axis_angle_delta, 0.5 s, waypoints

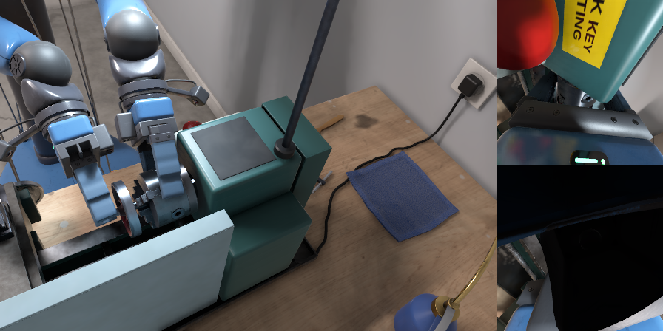R 746 -9 200, 92 3 -39, 39 0 92, 22. L 744 77 199, 82 -14 -56, 57 0 82, 81. Camera 1053 -46 682, -48 41 -78, 50 85 14

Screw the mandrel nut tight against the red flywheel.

right position: -0.1 0.2 -0.2; rotation: -0.02 -1.00 -0.03 11.1
left position: 0.0 0.0 0.0; gripper: 7.2
